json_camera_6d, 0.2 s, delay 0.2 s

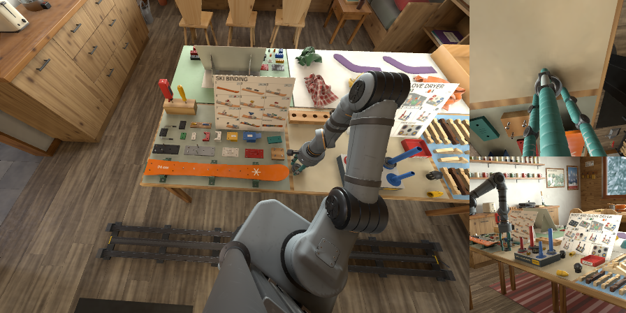R 338 62 871, 0 44 90, 57 74 -36, 54. Base. Camera 828, 0 -44 -90
{"arm": {"position": [0.338, 0.062, 0.871], "rotation": [0.820, -0.515, 0.250, 0.573, 0.738, -0.357], "gripper": 0.054}, "base": [0.000, 0.000, 0.000]}

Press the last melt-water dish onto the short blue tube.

{"arm": {"position": [0.338, 0.041, 0.829], "rotation": [0.819, -0.516, 0.249, 0.573, 0.738, -0.356], "gripper": 0.040}, "base": [0.000, 0.000, 0.000]}
